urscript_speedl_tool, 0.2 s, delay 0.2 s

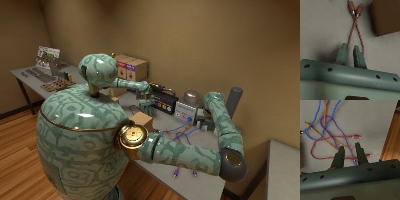R 319 529 612, 8 97 23, 96 -1 -29, 29. L 17 668 903, 18 88 -43, -91 -1 -40, 19. Base. Camera 732, 2 51 86, 100 -4 0

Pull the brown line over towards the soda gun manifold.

speedl(in_tool([0.000, 0.000, 0.000, 0.00, 0.00, 0.00]), a=5) # right
rq_move(189) # right
speedl(in_tool([0.001, 0.002, 0.085, 0.00, 0.02, 0.01]), a=5) # left
rq_move(211) # left
set_base([0.000, 0.000, 0.00])
